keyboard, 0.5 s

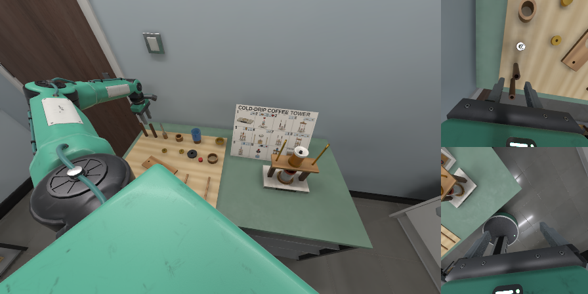R 513 326 68, 0 100 0, 78 0 -62, 110. L -440 581 722, 1 100 0, -14 1 -99, 44. Base. Head 38 49. Camera 1474, 0 76 65, 100 0 0

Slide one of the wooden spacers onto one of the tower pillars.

L> d7 f31 s5
